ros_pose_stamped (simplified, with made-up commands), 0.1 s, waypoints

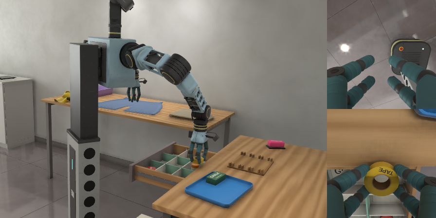R 302 -414 861, 0 0 -100, -86 -51 0, 33, tips 19 -24 131, 19 25 130, -19 25 131, -19 -25 131. L 326 345 991, 0 0 -100, 0 -100 0, 20, tips 19 18 131, 19 -18 131, -19 -18 131, -19 18 131. Base. Camera -588 -1591 1411, 50 84 -22, 87 -50 5
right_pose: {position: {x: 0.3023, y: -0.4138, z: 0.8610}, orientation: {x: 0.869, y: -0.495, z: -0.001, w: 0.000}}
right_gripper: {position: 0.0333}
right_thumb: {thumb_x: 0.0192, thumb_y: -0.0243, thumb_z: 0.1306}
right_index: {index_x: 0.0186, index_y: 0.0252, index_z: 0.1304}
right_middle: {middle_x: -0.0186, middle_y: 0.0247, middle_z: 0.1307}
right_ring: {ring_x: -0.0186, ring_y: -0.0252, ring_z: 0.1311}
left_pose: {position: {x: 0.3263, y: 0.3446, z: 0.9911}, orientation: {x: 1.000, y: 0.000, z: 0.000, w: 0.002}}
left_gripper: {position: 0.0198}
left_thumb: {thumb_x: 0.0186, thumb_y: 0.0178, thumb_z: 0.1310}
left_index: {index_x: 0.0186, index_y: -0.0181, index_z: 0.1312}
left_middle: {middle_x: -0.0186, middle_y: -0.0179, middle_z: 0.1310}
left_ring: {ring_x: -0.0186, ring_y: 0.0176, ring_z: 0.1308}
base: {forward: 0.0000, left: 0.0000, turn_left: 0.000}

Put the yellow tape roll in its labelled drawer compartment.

right_pose: {position: {x: 0.3587, y: -0.3077, z: 0.8463}, orientation: {x: 0.868, y: -0.497, z: -0.002, w: 0.001}}
right_gripper: {position: 0.0186}
right_thumb: {thumb_x: 0.0190, thumb_y: -0.0179, thumb_z: 0.1292}
right_index: {index_x: 0.0186, index_y: 0.0126, index_z: 0.1269}
right_middle: {middle_x: -0.0186, middle_y: 0.0121, middle_z: 0.1273}
right_ring: {ring_x: -0.0186, ring_y: -0.0119, ring_z: 0.1275}
left_pose: {position: {x: 0.3263, y: 0.3446, z: 0.9908}, orientation: {x: 1.000, y: 0.000, z: 0.000, w: 0.002}}
left_gripper: {position: 0.0209}
left_thumb: {thumb_x: 0.0186, thumb_y: 0.0177, thumb_z: 0.1311}
left_index: {index_x: 0.0186, index_y: -0.0180, index_z: 0.1314}
left_middle: {middle_x: -0.0186, middle_y: -0.0180, middle_z: 0.1310}
left_ring: {ring_x: -0.0186, ring_y: 0.0179, ring_z: 0.1311}
